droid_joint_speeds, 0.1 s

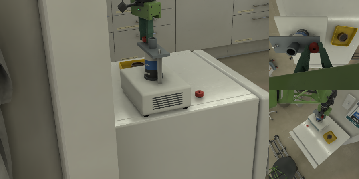R joints 9 45 79 0 56 169, 976 -151 191, 0 0 -100, 2 -100 0, 27. Torso joints 664. Base. Camera 1713 962 627, -47 -78 -42, -84 54 -4

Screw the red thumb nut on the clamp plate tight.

[0.00, 0.00, 0.00, 0.00, 0.00, 0.02, 0.65, -0.001, 0.000, 0.000, 0.00]
